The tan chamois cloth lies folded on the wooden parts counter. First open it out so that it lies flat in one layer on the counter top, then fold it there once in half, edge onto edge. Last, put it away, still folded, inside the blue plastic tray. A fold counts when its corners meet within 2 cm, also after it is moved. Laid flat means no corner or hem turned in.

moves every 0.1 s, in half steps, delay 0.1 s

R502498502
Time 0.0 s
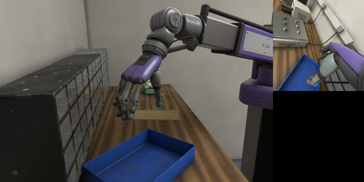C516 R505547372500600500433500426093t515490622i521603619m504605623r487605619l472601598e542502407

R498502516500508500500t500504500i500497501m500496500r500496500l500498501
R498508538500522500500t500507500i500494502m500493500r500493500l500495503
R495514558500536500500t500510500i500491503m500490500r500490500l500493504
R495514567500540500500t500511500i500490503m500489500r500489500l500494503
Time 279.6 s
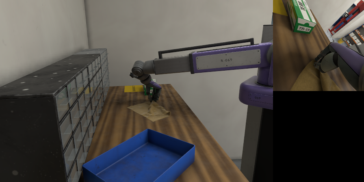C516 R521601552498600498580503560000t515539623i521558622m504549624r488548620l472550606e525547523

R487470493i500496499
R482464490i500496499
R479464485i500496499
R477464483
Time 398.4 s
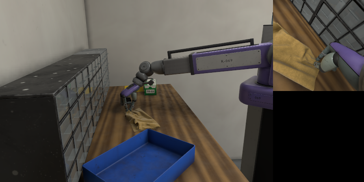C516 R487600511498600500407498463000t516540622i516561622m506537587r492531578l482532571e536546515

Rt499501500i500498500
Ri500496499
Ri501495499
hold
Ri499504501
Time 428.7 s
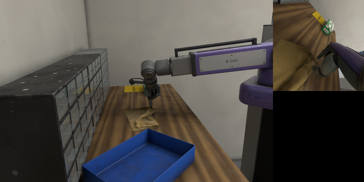C516 R517594513510599497510502599011t515527622i515569623m507536586r491531579l482532570e538541483

R499502496505464489500
R498502498505464489500
R498500498505464489500
R497500497505466489500
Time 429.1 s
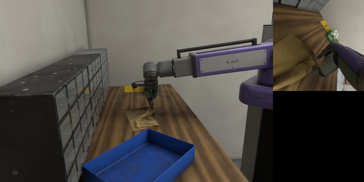C516 R517594513518598505483499599011t515527622i515569623m507536586r491531579l482532570e541542481

R497500495505466489500
R497502495505464489500
R499502496505464489500
R499500496505464489500
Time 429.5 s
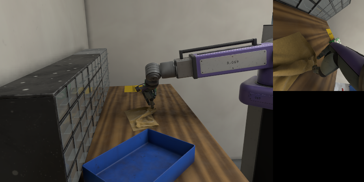C516 R516595512524596512463498593011t515527622i515569623m507536586r491531579l482532570e543543480

R499500496505466489500
R498506498502478492500
R500512500
R500514500
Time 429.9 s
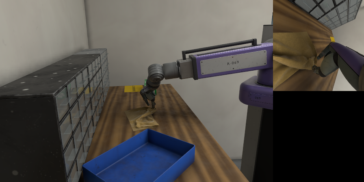C516 R516595512528594521442499581011t515527622i515569623m507536586r491531579l482532570e546543479

R500514498
R500514498
R500514500
R500514500
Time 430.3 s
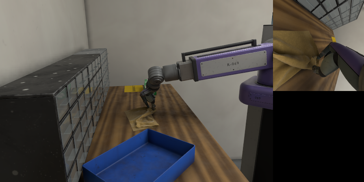C516 R516598512528594521441500581011t515527622i515569623m507536586r491531579l482532570e546546479

R500514500
hold
R502504500
R502500500
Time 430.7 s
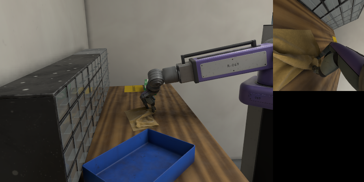C516 R516601512528594520441500581011t515527622i515569623m507536586r491531579l482532570e545548479

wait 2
Rt499504500i500495500
Rt500506499i501493499
hold
Rt500505500
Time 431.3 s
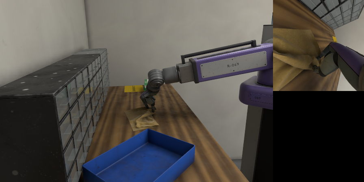C516 R516601512528594520441500581006t515529622i515565623m507536586r491531579l482532570e546548479

Ri500501500
Rt500503500
Rt500504500
Rt500504500i500502501
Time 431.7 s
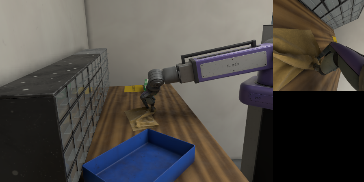C516 R516601512528594520441500581001t515534622i516563622m507536586r491531579l482532570e546548479

Rt500504500
Rt500504500i499506501
Rt500504500
Rt499504500
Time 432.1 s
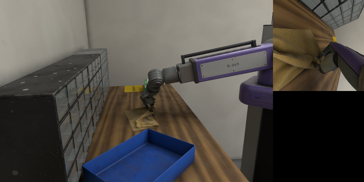C516 R516601512528594520441500581000t515538622i516566623m507536586r491531579l482532570e546548479

Rt500505500i500501500
hold
Rt500506499
hold
Rt500506499
Rt499506499
hold
Ri500499500
Rt500510495i501491499m500498498r501500498l501500500
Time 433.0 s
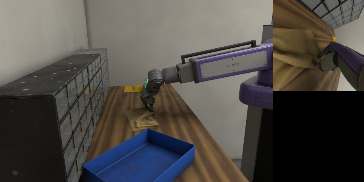C516 R516601512528594520441500581000t516541624i515569623m506538587r491531579l482532570e546548479

Rt501518491i502483497m500498496r501499496l501499497
Rt502524487i503478494l501499496
Rt501522490i503482495m500498496r500499496l501499496
Rm500498496r500499496l501499496
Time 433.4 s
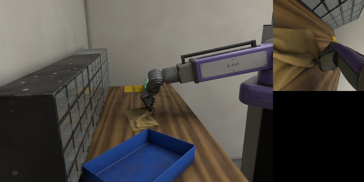C516 R516601512528594520441500581000t517546621i516561622m506538585r492530576l483531567e546548479

Rm500498496r500499496l501499496
Rt501522490i503481494m500498496r500499496l501499496
R500500502i502481494m501498496r500499496l501500496
Rm501498496r500499496
Rt500521489m501499496r500499496l500500498
R502498500r500499496l500500498
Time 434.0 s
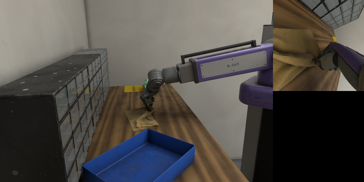C516 R516601512528594520441500581000t517548622i516562622m506537582r492529570l484530560e545548479

Rm500499496r500499496
Rr500500496l500501498
R500500500m500499496
R500500502
Rm501499496r500501498
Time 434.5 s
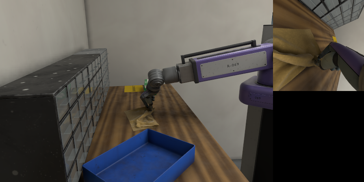C516 R516601512528594520441500581000t517548622i516562622m506537581r492528565l484531556e546548479

Rr500501498
Rm501499496
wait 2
R500490500498496500500m500499496
R496482501494494499500
R493474503492492500500
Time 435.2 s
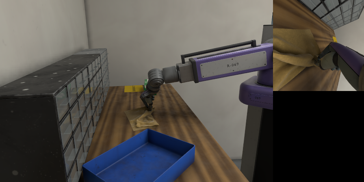C516 R516600513528594520440501580000t517548622i516562622m506538580r492529564l483531556e546548480

R491470504490490500500m501499496
R491464504490486500500
R491464504487484501500m501499496
R491462504485482501500
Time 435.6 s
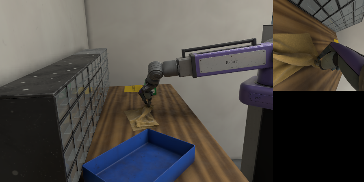C516 R514594513527595516434506575000t517548622i516562622m506538579r492529564l483531556e546542483

R491464504485480503500
R491466502487480503500
R493468503487480503500
R493472503489484504500
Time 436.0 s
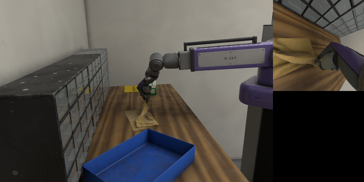C516 R512588514524597510425512565000t517548622i516562622m506538579r492529564l483531556e548534488

R493476503491486504500
hold
R500494500498496500500
R500498500
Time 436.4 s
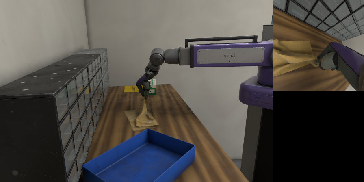C516 R511584514521597507420513558000t517548622i516562622m506538578r492529564l483531556e549530492

hold
hold
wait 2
R498496502496496499500
R495492503493490496500
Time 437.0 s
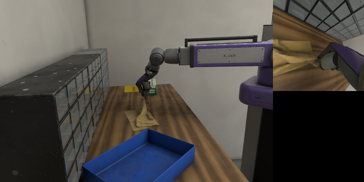C516 R511584514522597507420514558000t517548622i516562622m506538578r492529564l483531556e549530492

R492488507489486493500
R490488508487486493500
R486488507485484493500
R485490505486482491500
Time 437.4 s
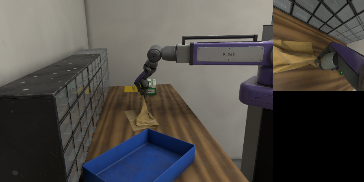C516 R509582515525597501416521549000t517548622i516562622m506538578r492529564l483531556e547528497

R481490504488478491500
R479494503487476493500
R475498503489474495500
R471504500491474496500
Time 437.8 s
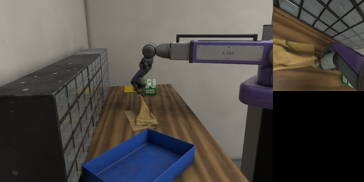C516 R505581516530595497411530534000t517548622i516562622m506538578r492529564l483531556e541525503

R466508497493472496500
R464514494493470496500
R464520494493468496500
R464524494493468494500
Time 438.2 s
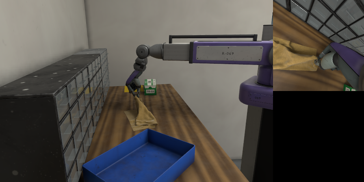C516 R499583515534594498407534515000t518549622i516562622m506538578r492529564l483531556e533526507

R466528495495468495500
R466532495495470495500
R470534495497474495500
R474532496497478493500
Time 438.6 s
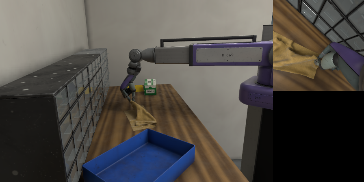C516 R493588515537593502407537496000t518549622i516562622m506538578r492529564l483531556e524531511

R480532496499482494500
R482530496501488496500
R484528497501490496500
R488524497501492496500
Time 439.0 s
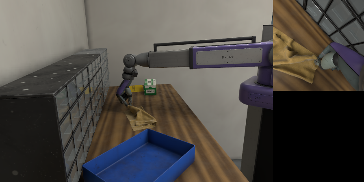C516 R488595514540591507410541484000t518549622i516562622m506538578r492529564l483531556e517536512

R495516497
hold
hold
hold
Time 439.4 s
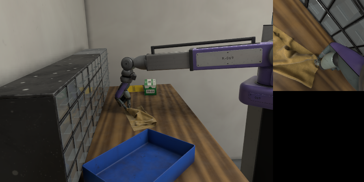C516 R487598514542591508411542481000t518549622i516562622m506538578r492529564l483531556e514539512

hold
R498496502501500504500
R495496503500500510500
R495498505499500514500
R497502503498498516500
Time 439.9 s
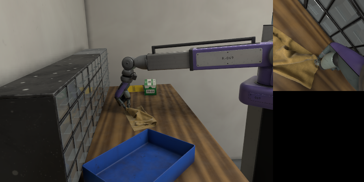C516 R486598515538592508410539481000t518549622i516562622m506538578r492529564l483531556e515539512

R500506500496498518500
R504508499496500518500
R507510497496500518500
R509510498496500518500
